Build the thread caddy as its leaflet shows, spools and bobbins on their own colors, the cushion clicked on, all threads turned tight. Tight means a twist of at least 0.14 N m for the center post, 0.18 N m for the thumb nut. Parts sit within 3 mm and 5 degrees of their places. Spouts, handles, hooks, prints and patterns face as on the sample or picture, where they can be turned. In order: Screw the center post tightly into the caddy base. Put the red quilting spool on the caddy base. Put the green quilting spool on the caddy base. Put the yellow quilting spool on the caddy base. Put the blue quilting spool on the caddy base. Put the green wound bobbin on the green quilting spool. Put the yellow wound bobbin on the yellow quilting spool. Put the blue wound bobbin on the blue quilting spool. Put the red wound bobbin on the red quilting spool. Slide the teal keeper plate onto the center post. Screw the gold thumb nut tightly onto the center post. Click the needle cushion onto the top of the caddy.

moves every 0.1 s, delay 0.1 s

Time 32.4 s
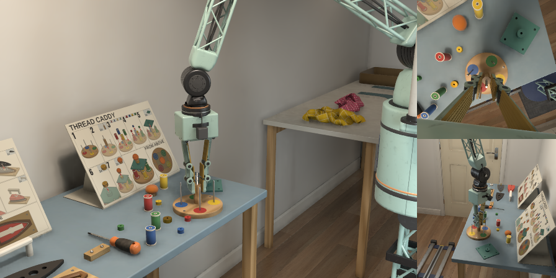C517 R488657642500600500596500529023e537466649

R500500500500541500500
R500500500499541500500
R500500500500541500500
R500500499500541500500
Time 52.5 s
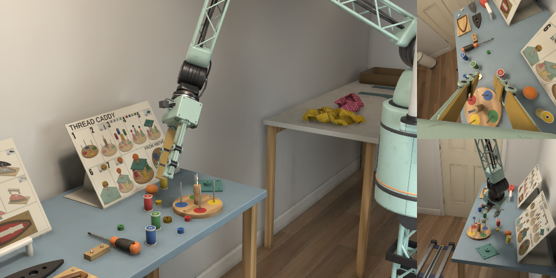C517 R462645639472581448450534580047e534469680

R484502500503505514500
R485502501503505513500
R487503500505506513500
R489506500507506512500
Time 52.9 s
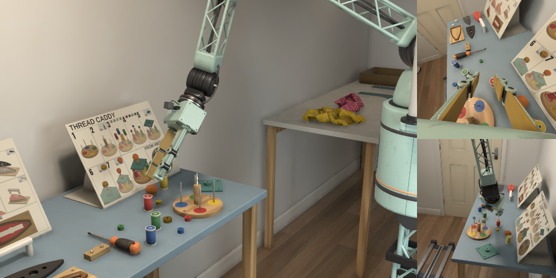C517 R454645640451575455451519585047e533470676

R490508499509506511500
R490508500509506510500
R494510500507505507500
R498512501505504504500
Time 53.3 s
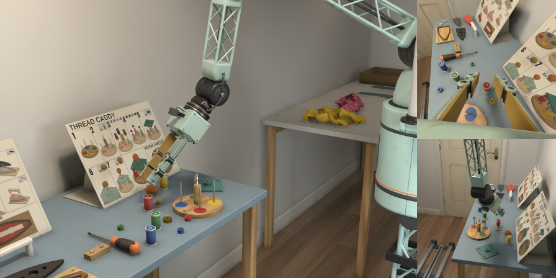C517 R451648639440572466455505589047e531473669

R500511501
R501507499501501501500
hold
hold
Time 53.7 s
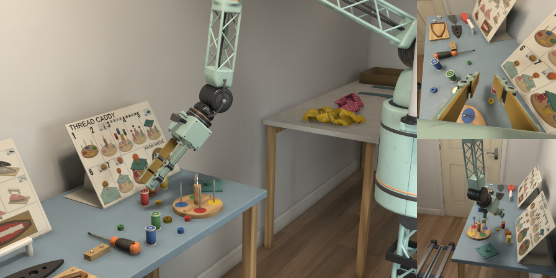C517 R451652640437571469457501590047e529476666

hold
R496500509
R492500519
R489500526500499500500
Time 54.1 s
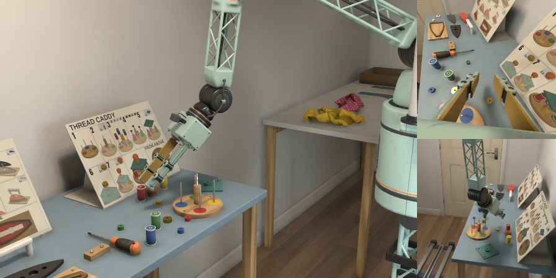C517 R449652642437571470457500590047e529476667

R489500525
R492500520
R495500513
R497499507
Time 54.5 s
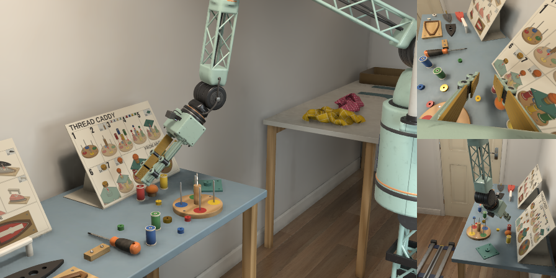C517 R446652652437571469456501590047e529477675

R498500503
hold
hold
R497500509500498501500
R493500518500497501500
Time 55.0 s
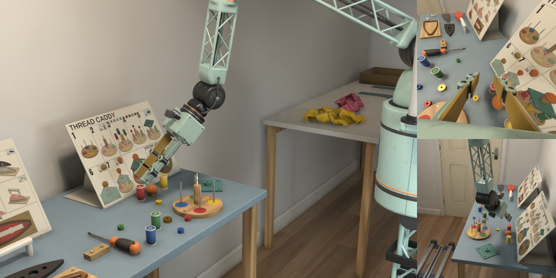C517 R445652653437571469456500590047e529478677

R493500520500497500500
R495500513
R497500508
R498501505
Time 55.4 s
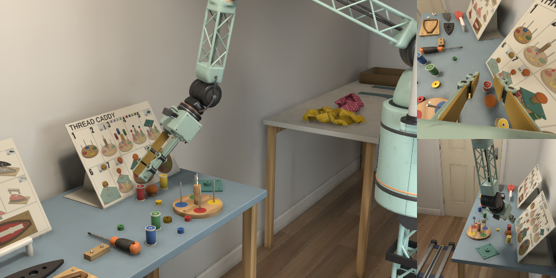C517 R442652660438571467453500588047e529479684

hold
hold
hold
R498508499
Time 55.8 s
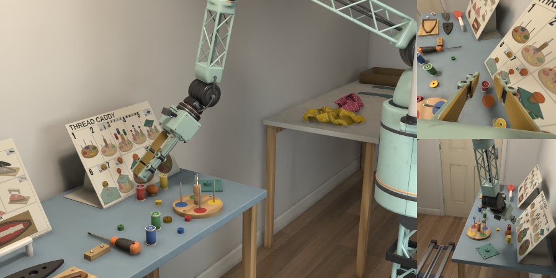C517 R442652661438571467453500588047e529479685

R497516498
R496520498
R498515499
R500512500
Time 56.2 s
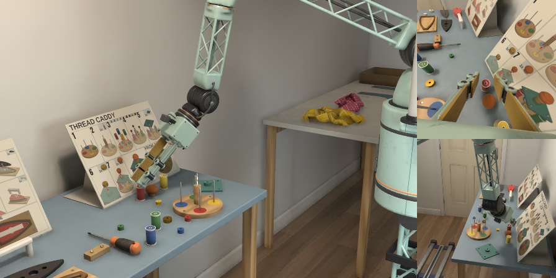C517 R440658660438571467453500588047e526484684

R500509501
R500505501
R500501500
hold
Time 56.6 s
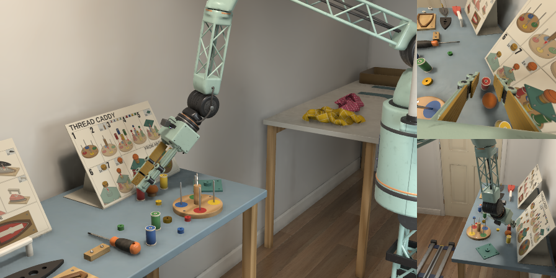C517 R441661660438571467453500588047e524488685

R500500500500500500477
hold
hold
hold
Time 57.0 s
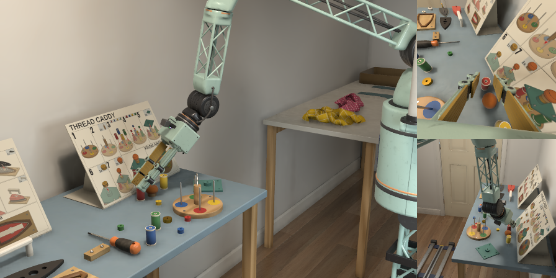C517 R440661660438571467453500588039e524488685

hold
hold
hold
R500500500500500500495
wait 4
R500488500500499500500
R501474499500498500500
R508463495500492500500
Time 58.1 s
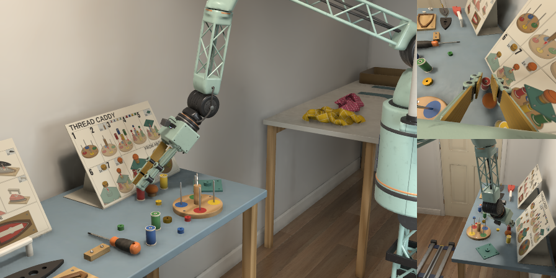C517 R440660660438571467453500588028e525486685

R515461490500486499500
R527467483499480499500
R538475476499475499500
R542481473499472500500
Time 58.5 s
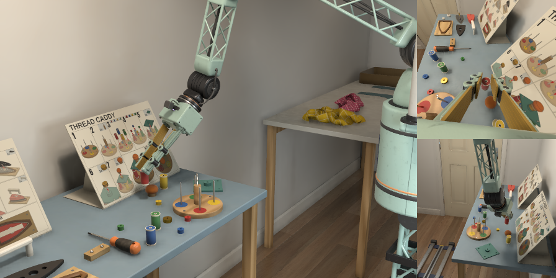C517 R447644656444571458438499579028e532473687

R543482473498470499500
R544482473498469498500
R545482473498469498500
R545483473499470498500
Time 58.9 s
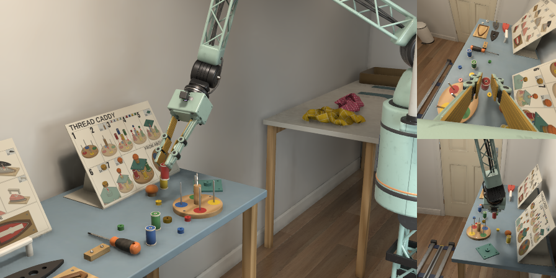C517 R465636645464571440413497549028e537466689

R543483474499473498500
R539485476499477498500
R534490480499482498500
R524504486499487498500
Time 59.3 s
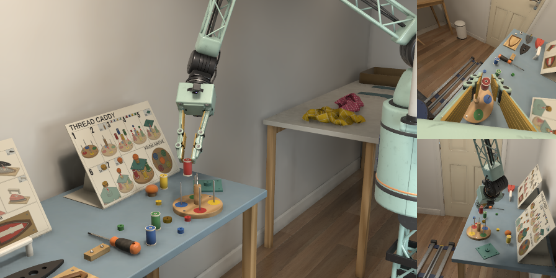C517 R483629634489572431401498513028e540460686

R513517492499491498500
R505521496
R502516499499498500500
R500508500
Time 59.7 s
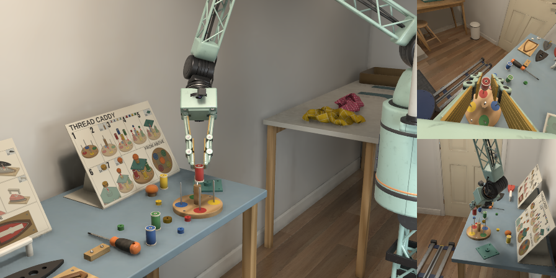C517 R490633630501571430400501499028e537465684

R500505500
hold
R500501500
hold
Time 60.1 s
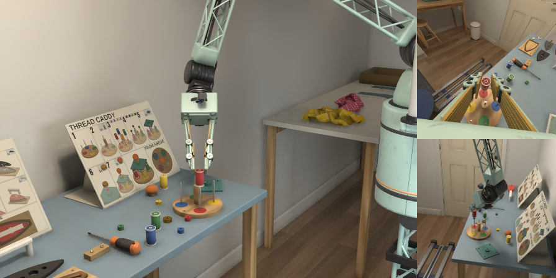C517 R490636630500571430400499499028e535467684

hold
R500504500
R500509500
R500516500
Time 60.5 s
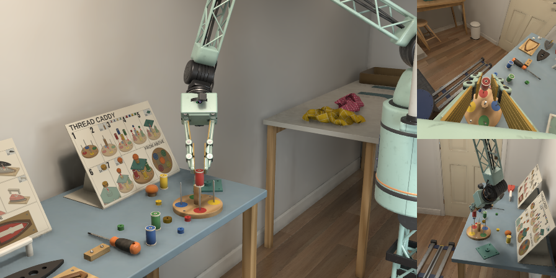C517 R490637630500571430400499499028e535468684

R500522501
R500529501
R500533500
R500530500
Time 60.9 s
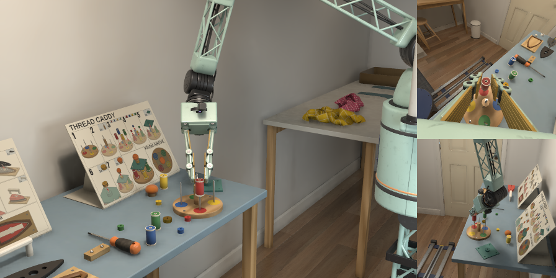C517 R490646630501571429400500499028e530475685

R500524500
R500515500
R500509500
hold
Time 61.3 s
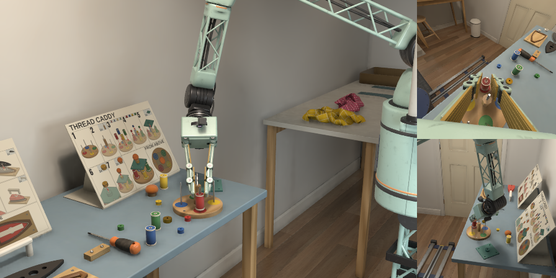C517 R490657630500571429400500499028e526485685

R500501500
hold
R500500500500500499500
hold
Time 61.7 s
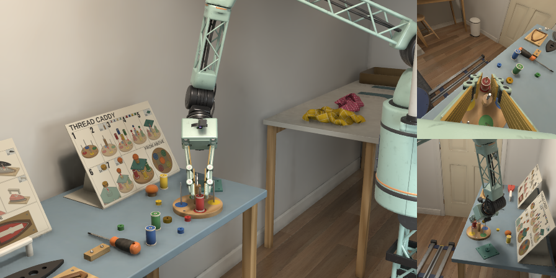C517 R490657630500571430400499499028e526485685

hold
R500500500500500500510
R500500500500500500506
hold
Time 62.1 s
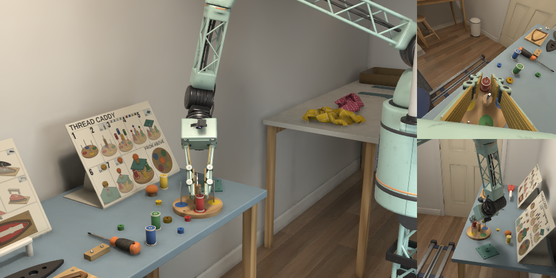C517 R490657630501571430400500499028e526485685

hold
hold
hold
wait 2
R500489500
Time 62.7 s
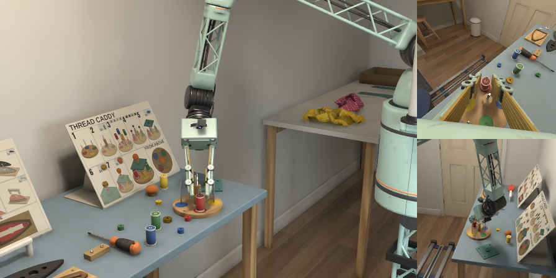C517 R490657630501571430400500499034e526485685

R500477499500501500500
R497468497500504500500
R491469494500508500513
R482483487500512500500
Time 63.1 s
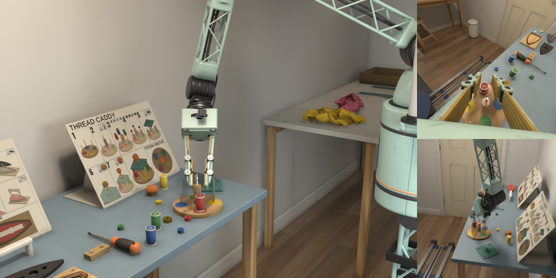C517 R489647629497571430400500504034e529478684

R473497480500515500500
R469508477500517500500
R469509477500517501500
R469509478500518501500
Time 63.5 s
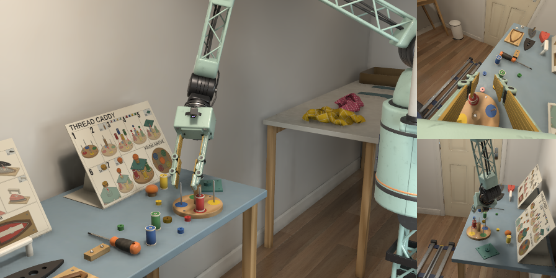C517 R478646621483572432403501525047e531474677

R467511477500518501500
R469511478500516501500
R471509480501513502500
R478506485501509502500
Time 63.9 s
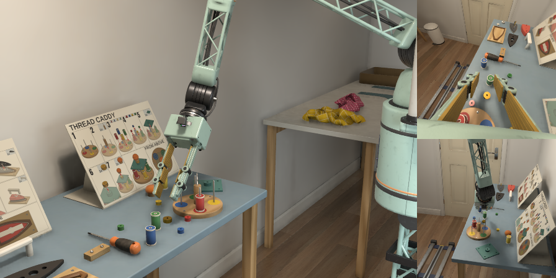C517 R464650611468572438412501547047e529477666

R487503490
R493502495500502501500
R496502498
R498501499
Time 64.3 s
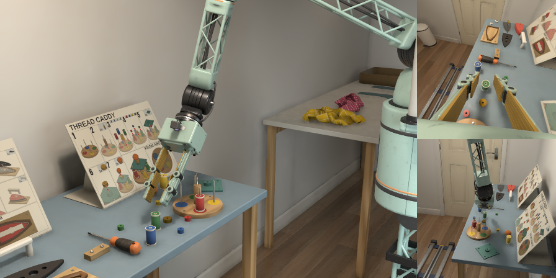C517 R459652607464572440414500552047e528479660

hold
hold
R499509498
R498517497
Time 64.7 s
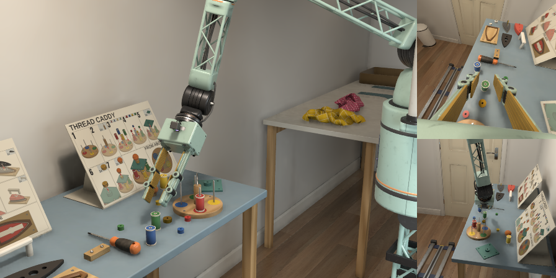C517 R459652607464572440415500552047e527480660

R497519497
R498515499
R500512500
R500510500500501500500
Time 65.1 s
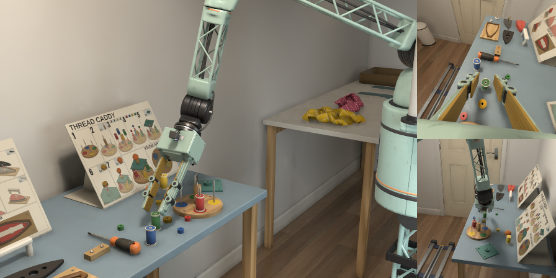C517 R458660606464572440414500552047e524486659

hold
hold
hold
R500500500500500500477
hold
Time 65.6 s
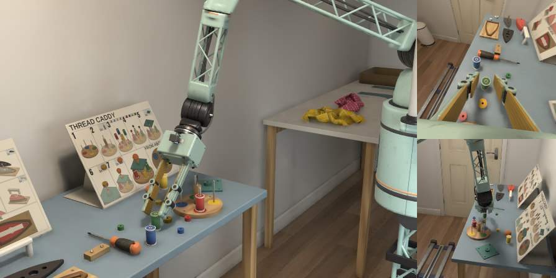C517 R458661606464572440415500552047e523488659

hold
hold
hold
hold
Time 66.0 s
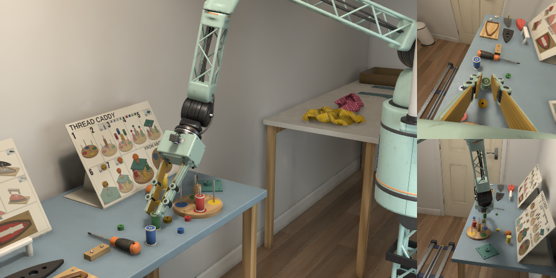C517 R458661606464572440415500552028e523488659

R500500500500500500495
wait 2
R500488500
R501475500
R504462504
R506457510
R513464523
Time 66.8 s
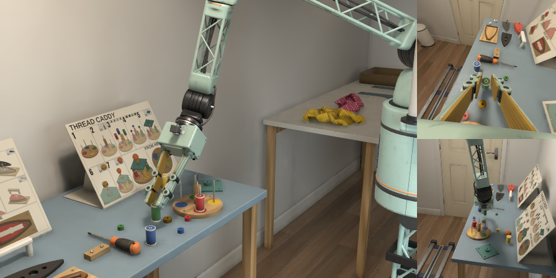C517 R458652607463571441415500553028e527480659

R520474535
R523483542
R525487544
R525487544
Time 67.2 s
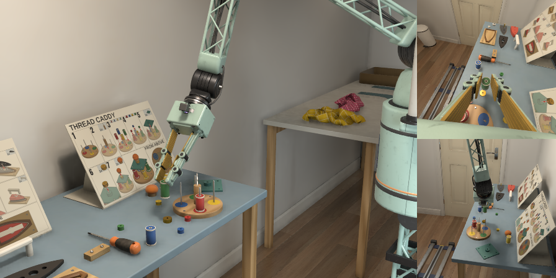C517 R466640620462571441415499553028e535467670

R525488544500500499500
R525487544
R525488544
R523488541
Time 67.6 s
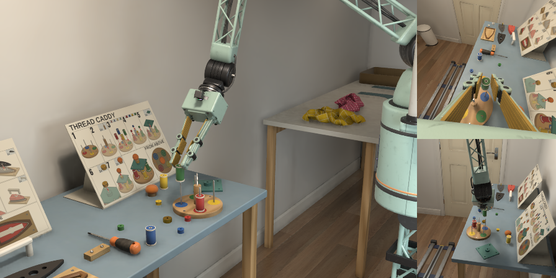C517 R478633641462571441416499554028e542458689

R521491536
R516500526
R509509517
R504514508
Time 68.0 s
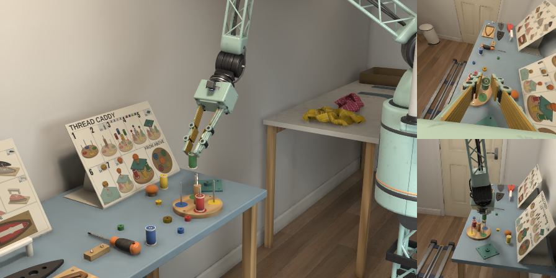C517 R486630654462571441415499553028e546456697

R502513503
R500509500
R500505500
hold
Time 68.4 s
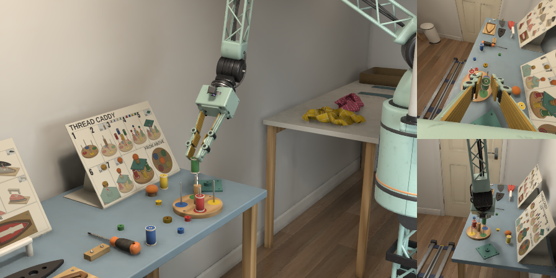C517 R487635656463571441415500553028e543460700

hold
hold
R499504500
R499510500
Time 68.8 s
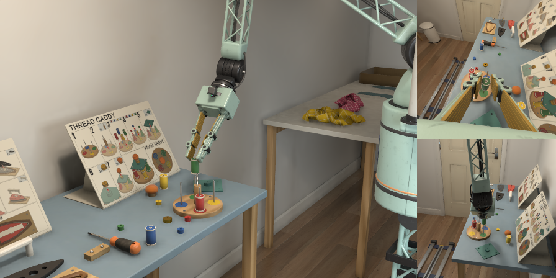C517 R487636656463572441415500553028e543460700

R499517500
R500523500
R500529500
R500533500
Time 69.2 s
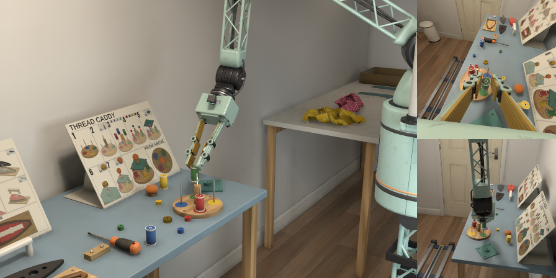C517 R486644656463572441415500553028e539466701

R500530500
R500524500
R501515500
R500508501
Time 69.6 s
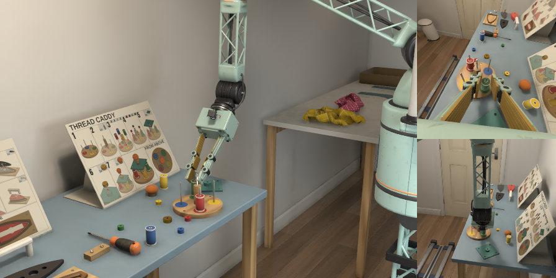C517 R486656656463571440415500553028e532478703

R500504500
R500502500
hold
hold
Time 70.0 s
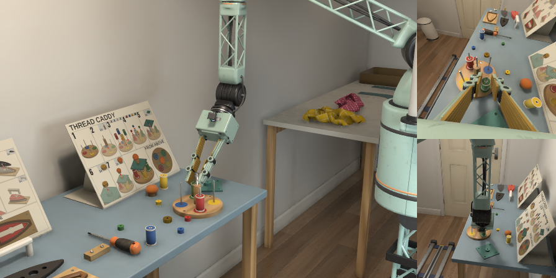C517 R486657656463572441415500553028e531480703

R500500500500500500510
R500500500500500500505
hold
hold
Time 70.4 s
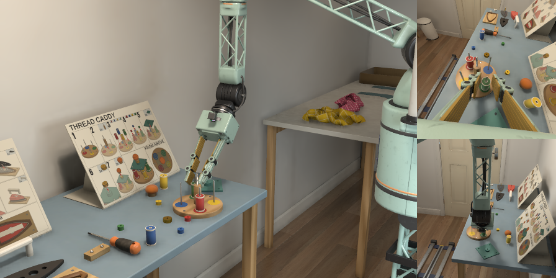C517 R487658656463571441415500553038e531480703

hold
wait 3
R500489500
R500478500
R499469502500501500500
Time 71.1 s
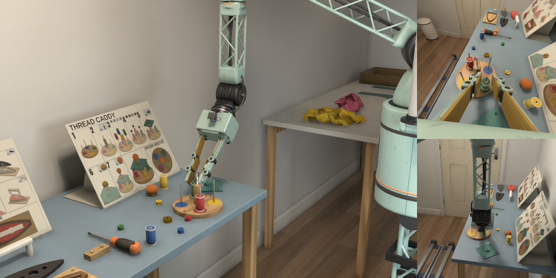C517 R486656656463571441415500553033e532479703

R494470506500503499514
R485482516500504499500
R476495525500505500500
R470506532500506500500
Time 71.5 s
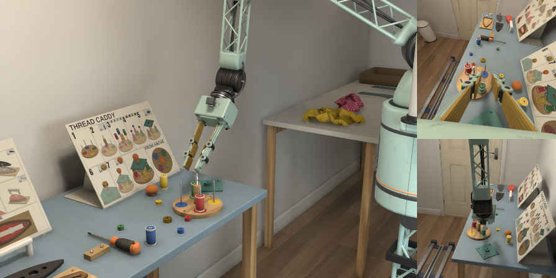C517 R484645659461572443417500556033e538468702

R468510534500508500500
R468511535501508500500
R468511534501508501500
R471509531501507501500
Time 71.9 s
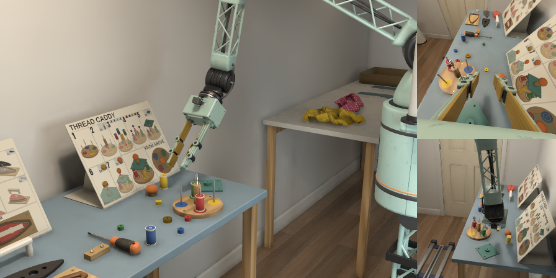C517 R471648673457572446423501564047e537473709

R476508526501506501500
R483506518
R491503511
R495502506
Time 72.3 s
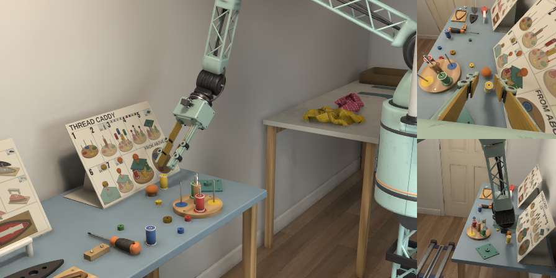C517 R460651684453572449427501569047e536478715

R497502503
hold
hold
hold
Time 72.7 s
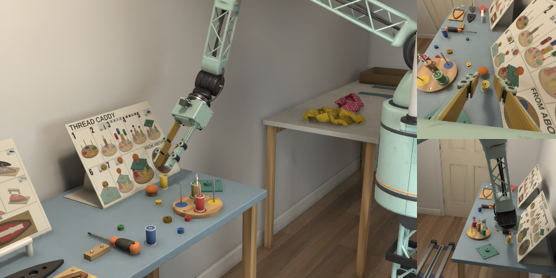C517 R459652686452572450428500569047e536479716

R499508498
R497516497
R497519497
R498515499
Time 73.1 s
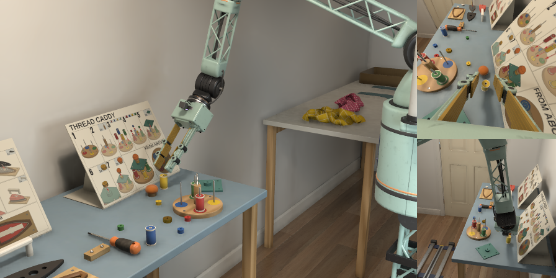C517 R458657685452573450428500569047e533484715

R500512500
R500510501
R500505500
hold
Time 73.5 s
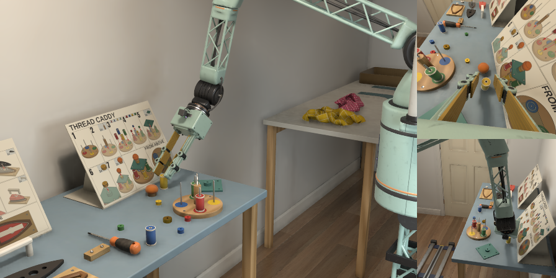C517 R458661685452572450428500569047e531487716

R500500500
R500500500500501500476
hold
R500500500
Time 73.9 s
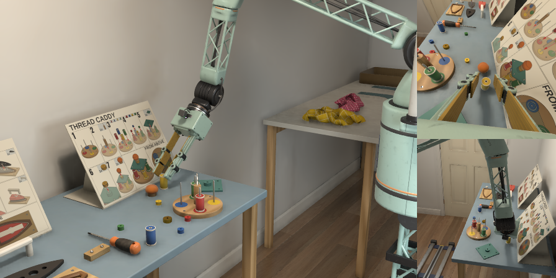C517 R458661685452572451429500570047e531487716

hold
hold
hold
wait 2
R500487500
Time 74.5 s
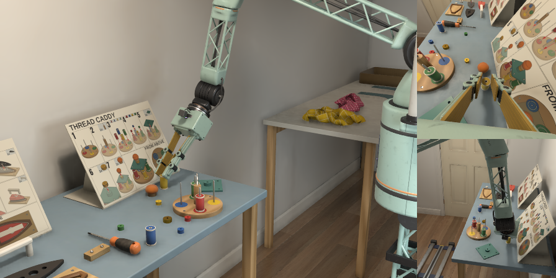C517 R458661685452572451429500570028e531487716

R502474498
R510466491
R519468482
R528473473
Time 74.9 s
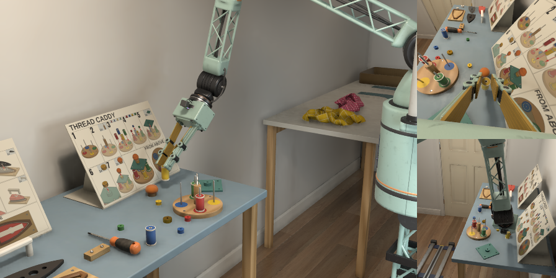C517 R461651683451572451429499571028e535479714

R534477468
R536480465499498499500
R537480465
R537480465
